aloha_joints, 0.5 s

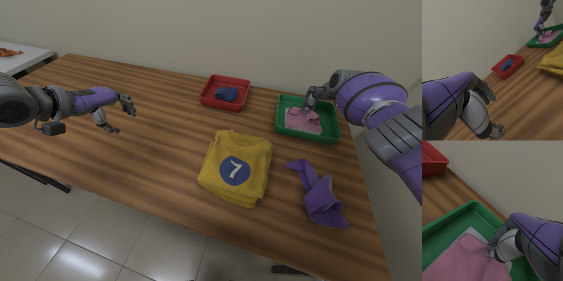R joints 94 30 -54 25 61 -46 0, 704 -403 35, -4 0 -100, 99 -16 -4, 0, tips 17 44 124, 22 57 127, 2 48 125, -11 42 119. L joints 69 78 -46 122 68 -42 16, 499 247 178, 20 -11 -97, -85 48 -23, 49, tips 15 -15 124, 21 -79 125, 4 -79 125, -13 -79 121. Torso joints 412. Base. Head 0 52. Camera 168 0 506, 62 0 -78, 0 -100 0
[1.197, 1.366, -0.803, 2.125, 1.188, -0.732, 0.275, 0.51, 0.015, -0.015, 0.124, 0.021, -0.079, 0.125, 0.004, -0.079, 0.125, -0.013, -0.079, 0.121, 1.632, 0.531, -0.950, 0.435, 1.067, -0.795, -0.008, 0.00, 0.017, 0.044, 0.124, 0.022, 0.057, 0.127, 0.002, 0.048, 0.125, -0.011, 0.042, 0.119, 0.412, 0.000, 0.000, 0.000, 0.000, 0.902]

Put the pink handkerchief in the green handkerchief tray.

[1.198, 1.366, -0.803, 2.125, 1.188, -0.732, 0.275, 0.51, 0.015, -0.014, 0.124, 0.021, -0.078, 0.125, 0.004, -0.079, 0.125, -0.013, -0.079, 0.121, 1.525, 0.643, -0.946, 0.683, 1.011, -0.686, 0.111, 0.00, 0.015, 0.038, 0.124, 0.021, 0.055, 0.125, 0.004, 0.055, 0.125, -0.013, 0.054, 0.121, 0.412, 0.000, 0.000, 0.000, -0.002, 0.902]
